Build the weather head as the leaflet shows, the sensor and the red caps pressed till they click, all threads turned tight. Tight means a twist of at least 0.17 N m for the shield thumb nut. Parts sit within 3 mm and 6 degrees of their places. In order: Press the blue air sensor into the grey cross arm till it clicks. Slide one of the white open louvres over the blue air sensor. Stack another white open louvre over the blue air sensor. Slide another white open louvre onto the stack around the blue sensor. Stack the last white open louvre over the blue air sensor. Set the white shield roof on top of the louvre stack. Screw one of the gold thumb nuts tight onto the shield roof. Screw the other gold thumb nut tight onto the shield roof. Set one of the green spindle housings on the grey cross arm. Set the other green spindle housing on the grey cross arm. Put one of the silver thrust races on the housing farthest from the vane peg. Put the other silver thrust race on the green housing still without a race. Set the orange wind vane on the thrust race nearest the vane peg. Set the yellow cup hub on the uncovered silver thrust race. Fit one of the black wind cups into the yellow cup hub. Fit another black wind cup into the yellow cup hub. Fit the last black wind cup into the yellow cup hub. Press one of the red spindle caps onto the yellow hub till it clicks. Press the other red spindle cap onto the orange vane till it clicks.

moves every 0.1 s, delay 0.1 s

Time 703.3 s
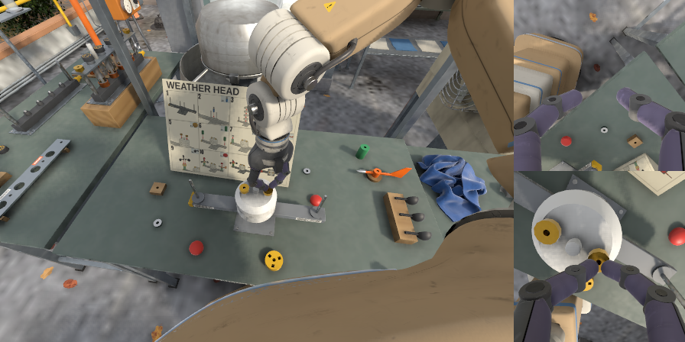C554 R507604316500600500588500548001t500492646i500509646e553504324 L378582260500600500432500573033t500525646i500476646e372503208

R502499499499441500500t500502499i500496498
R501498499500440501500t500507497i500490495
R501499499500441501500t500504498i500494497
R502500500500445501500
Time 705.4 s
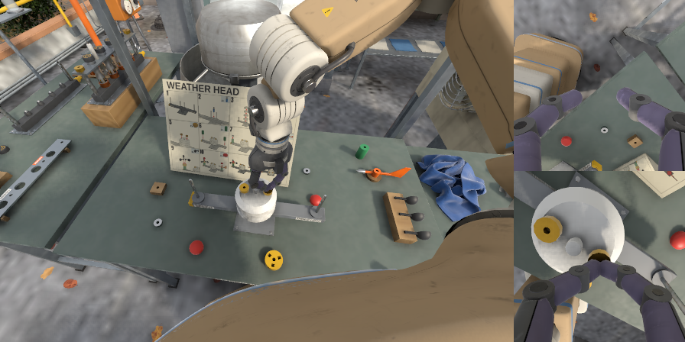C554 R507605317500600500594500533000t500495645i500506646e553505326 L378582260500600500432500573033t500525646i500476646e372503209

R502504501500558500500e500509503
R502504500501559500500t500510496
R502504500501559499500t500505498i500491496
R502504500500558499500i500492497
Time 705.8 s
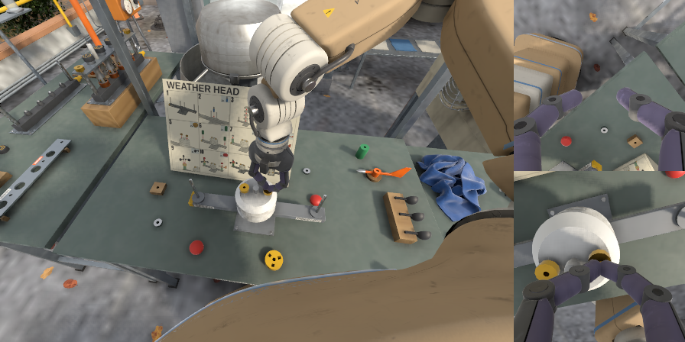C554 R507605317500600500588500452000t500495645i500506646e554508327 L378582260500600500432500573033t500525646i500476646e372503209

R502504500500558500500
R502504500500558500500e500508503
R502504500500557499500e498507502
R502504499500558499500t500504499e499509503
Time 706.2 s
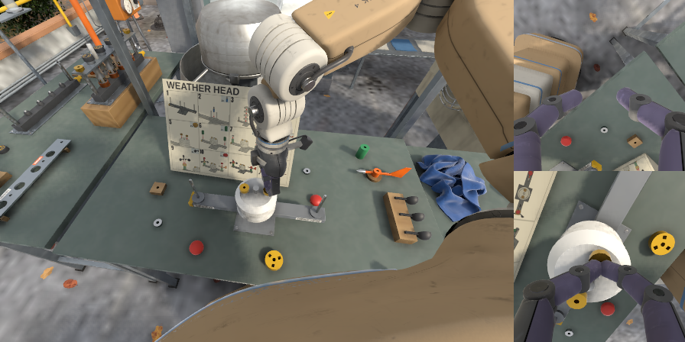C554 R507605317499600500523500403000t500495645i500507646e554511328 L378582260500600500432500573033t500525646i500476646e372503208

R502504499500559500500e500510503
R502504499500559500500
R502504499500558499500i500491497e498508502
R502504499500558499500t500506498i500490496e497501500
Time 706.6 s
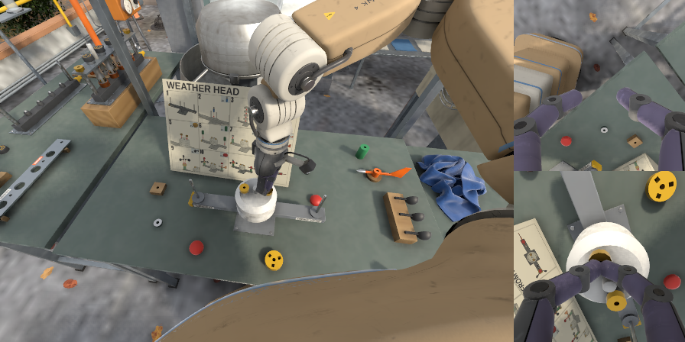C554 R507605317500600500443500418000t500495645i500507646e555513329 L378582260500600500432500573033t500525646i500476646e372503208

R501504499500558500500i500488496e498501500
R501504500500557500500t500507497i500487495e499506502
R502504500500558500500t500508496i500486494e500510503
R502504499500558500500t500510496i500485493e498502500
